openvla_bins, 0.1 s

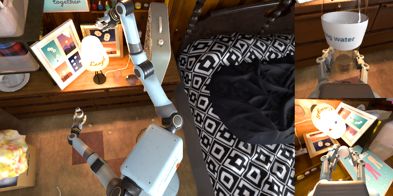R -261 -399 1021, -68 9 73, -73 -5 -68, 30. L -544 149 1509, -2 -66 75, 98 14 15, 57. Camera 1942, 10 -42 -90

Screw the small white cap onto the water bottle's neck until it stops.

113 141 132 128 130 118 49 128 128 128 128 128 128 130
